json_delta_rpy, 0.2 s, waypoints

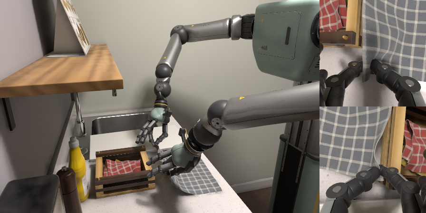R 576 -86 999, 24 48 -84, 92 16 35, 0, tips 0 2 141, 23 78 145, 0 11 149, -23 78 145. L 577 125 997, 29 -47 -83, -94 2 -34, 0, tips 0 4 145, 23 -77 146, 0 -8 147, -23 -77 145. Base. Camera 774 753 1465, -23 -91 -33, -97 25 -1

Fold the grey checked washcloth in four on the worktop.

{"right": {"position": {"x": 0.3, "y": 0.4, "z": 0.1}, "thumb": {"thumb_x": 0.0, "thumb_y": 20.4, "thumb_z": -12.9}, "index": {"index_x": 0.0, "index_y": -0.3, "index_z": 0.1}, "middle": {"middle_x": 0.0, "middle_y": -45.8, "middle_z": -33.9}}, "left": {"position": {"x": -0.1, "y": 0.2, "z": -0.1}, "thumb": {"thumb_x": 0.0, "thumb_y": -27.8, "thumb_z": -18.6}, "index": {"index_x": 0.0, "index_y": 0.1, "index_z": 0.0}, "middle": {"middle_x": 0.0, "middle_y": 41.2, "middle_z": -30.1}, "ring": {"ring_x": 0.0, "ring_y": 0.1, "ring_z": 0.4}}}
